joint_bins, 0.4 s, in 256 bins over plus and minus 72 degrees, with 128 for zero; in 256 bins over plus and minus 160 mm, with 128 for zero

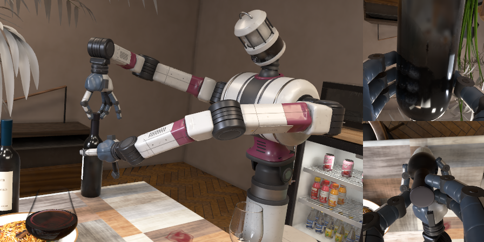R joints 122 46 84 79 -79 -101 -148, 629 -322 301, 0 0 -100, -100 -3 0, 25, tips 0 -23 145, 23 11 146, 0 20 146, -23 78 145. L joints 102 -15 52 51 54 -26 143, 628 -326 167, 12 -96 -25, 99 13 0, 65, tips 0 44 145, 23 -39 146, 0 -39 146, -23 -37 146. Torso joints 148. Camera 1202 914 540, -60 -78 -17, -80 59 10

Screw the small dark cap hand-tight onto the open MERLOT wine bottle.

130 127 124 126 130 130 206 20 128 132 126 128 126 127 128 125 127 128 128 128 128 128 128 128 128 128 128 101 128 128 128 128 128 128 128 128 128 128 128 128 128
